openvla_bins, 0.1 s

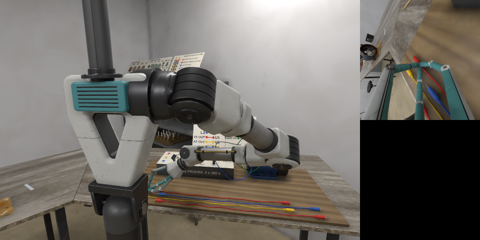R -145 329 1029, -74 61 30, 64 77 2, 1, tips 0 -8 199, 7 2 201, -6 1 201. Base. Camera 1461, -3 -98 -21

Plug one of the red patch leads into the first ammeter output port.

127 116 125 128 128 128 1 128 134 126 120 123 124 136 123 124 128 128 128
